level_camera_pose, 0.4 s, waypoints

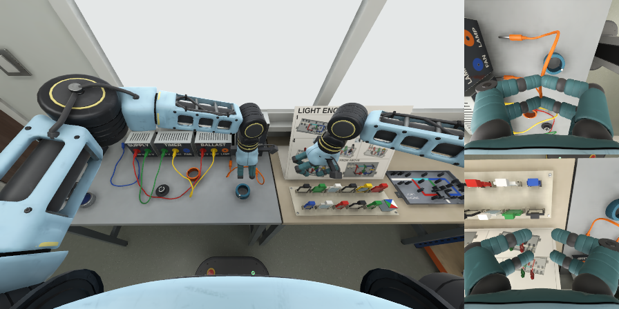R 264 456 279, -1 100 0, -100 -1 0, 23, tips 19 -20 109, 19 20 109, -19 20 109, -19 -19 109. L 44 468 297, 0 100 1, 0 1 -100, 0, tips 19 5 107, 19 -6 107, -19 -7 108, -19 5 108. Base. Head 0 52. Camera 591, 0 79 61, 100 0 0
R566614320499600500400499500023t500500500i500500500m500500500r500500500 L511617324500600501500501400000t500500500i500500500m500500500r500500500 B500500500 E500500

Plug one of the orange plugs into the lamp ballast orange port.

R566614320499600500400499500024t500499500 L511634306500600500500500400000t500487489i500518481m500520480r500481480 E499500
